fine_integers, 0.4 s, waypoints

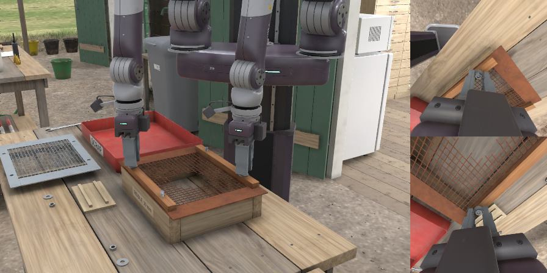R 398 -236 108, 1 0 -100, 99 15 1, 21. L 373 43 108, 1 -1 -100, 99 -14 1, 21. Base. Camera 1310 211 532, -90 -26 -34, -27 96 0
39758,-23590,10822,20443,23731,119,2104,37256,4320,10774,23667,20485,54,2104,0,0,0

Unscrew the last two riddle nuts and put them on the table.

39787,-23535,10843,29160,11651,140,2104,37301,4382,10808,30510,7255,71,2104,-28,-9,8
